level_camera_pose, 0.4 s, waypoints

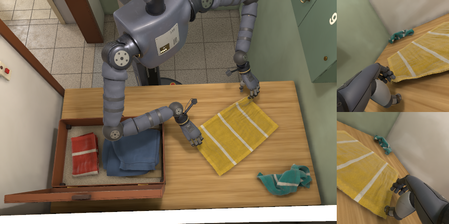R 115 1342 365, 13 99 -10, 64 -16 -76, 44, tips 15 17 124, 21 76 126, 4 77 125, -13 77 121, -28 79 109. L 408 1343 613, 2 98 -19, -64 16 75, 43, tips 15 -17 125, 21 -75 125, 4 -76 126, -12 -76 121, -27 -79 109. Base. Camera 1402, -2 94 35, 100 2 0
R529836341513599490564484424044t500500500i500500500m500500500r500500500l500500500 L602836403502598481436516575043t500500500i500500500m500500500r500500500l500500500 B500500500

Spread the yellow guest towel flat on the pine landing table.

R536833331512599491563485424044i500501500 L612833391502598482436515575043t500501500i500498500m500499500
